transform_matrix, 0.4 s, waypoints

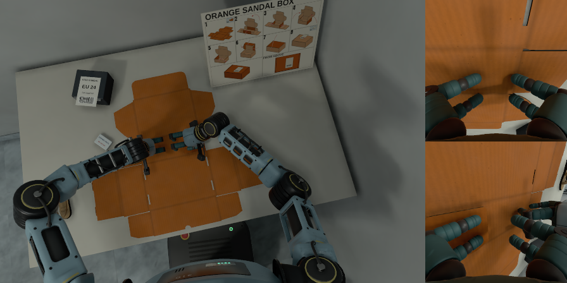R 497 53 29, -6 62 -79, -6 78 62, 41, tips 19 -29 113, 19 29 113, -19 29 113, -19 -29 113. L 509 179 6, 25 2 -97, -8 100 0, 41, tips 19 28 113, 19 -29 113, -19 -28 113, -19 28 113. Base. Camera 251 -38 1118, 22 -3 -98, -13 -99 0
right matrix: -0.996 -0.065 -0.055 0.497 -0.085 0.784 0.615 0.053 0.003 0.618 -0.786 0.029; gripper: 0.041; thumb: 0.019 -0.029 0.113; index: 0.019 0.029 0.113; middle: -0.019 0.029 0.113; ring: -0.019 -0.029 0.113
left matrix: -0.964 -0.081 0.254 0.509 -0.078 0.997 0.022 0.179 -0.255 0.002 -0.967 0.006; gripper: 0.041; thumb: 0.019 0.028 0.113; index: 0.019 -0.029 0.113; middle: -0.019 -0.028 0.113; ring: -0.019 0.028 0.113
base: 0.000 0.000 0.000

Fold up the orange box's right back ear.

right matrix: -0.996 -0.064 -0.054 0.499 -0.084 0.784 0.615 0.053 0.003 0.618 -0.786 0.027
left matrix: -0.961 -0.086 0.262 0.509 -0.083 0.996 0.024 0.179 -0.263 0.002 -0.965 -0.001; gripper: 0.049; thumb: 0.019 0.032 0.115; index: 0.019 -0.039 0.117; middle: -0.019 -0.029 0.113; ring: -0.019 0.029 0.113
